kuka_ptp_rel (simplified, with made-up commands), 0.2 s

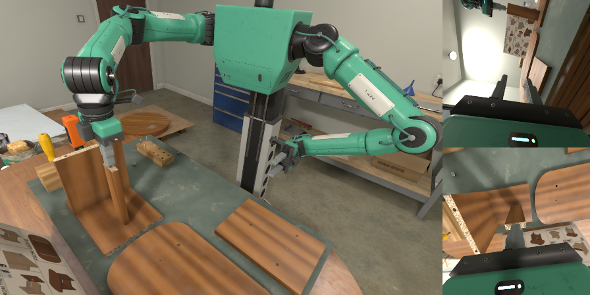R joints 94 4 -107 50 -76 80 -130, 741 -12 426, -1 -1 -100, 8 100 -1, 0. L joints 35 62 -121 128 -80 -95 -151, 329 267 304, 100 -9 0, 0 -1 -100, 40. Torso joints 813. Base. Camera 970 472 772, -71 -47 -53, -59 81 6

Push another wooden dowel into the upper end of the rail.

R: PTP_REL {A1 3.78, A2 3.74, A3 -1.17, A4 7.86, A5 1.77, A6 -0.21, A7 3.33}
R: GRIP(0.3)
L: PTP_REL {A1 -0.36, A2 -0.05, A3 -0.21, A4 0.16, A5 -0.64, A6 -0.50, A7 -0.30}
